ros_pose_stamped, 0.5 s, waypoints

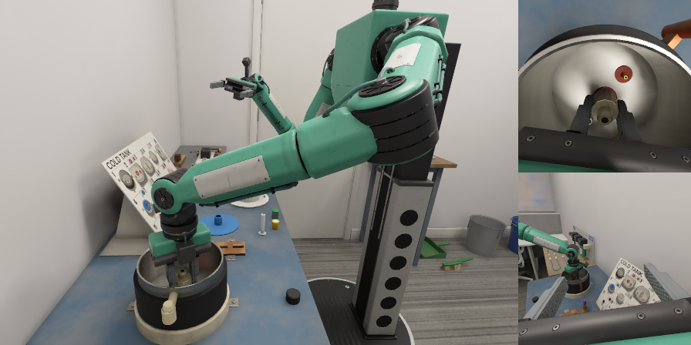R 535 -55 432, 44 89 -8, 88 -42 21, 110. L 590 468 62, 0 0 -100, -88 -48 0, 33. Base. Camera 466 941 471, -5 -95 -32, -100 4 4
right_pose: {position: {x: 0.5349, y: -0.0547, z: 0.4319}, orientation: {x: -0.581, y: -0.451, z: -0.610, w: 0.295}}
right_gripper: {position: 0.1100}
left_pose: {position: {x: 0.5903, y: 0.4677, z: 0.0618}, orientation: {x: -0.860, y: 0.511, z: 0.001, w: 0.001}}
left_gripper: {position: 0.0325}
base: {forward: 0.0000, left: 0.0000, turn_left: 0.000}

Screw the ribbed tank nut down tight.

right_pose: {position: {x: 0.5352, y: -0.0550, z: 0.4316}, orientation: {x: -0.581, y: -0.451, z: -0.610, w: 0.295}}
left_pose: {position: {x: 0.5930, y: 0.4646, z: 0.0621}, orientation: {x: -0.454, y: 0.891, z: 0.002, w: 0.001}}
left_gripper: {position: 0.0277}
base: {forward: 0.0001, left: 0.0000, turn_left: 0.000}
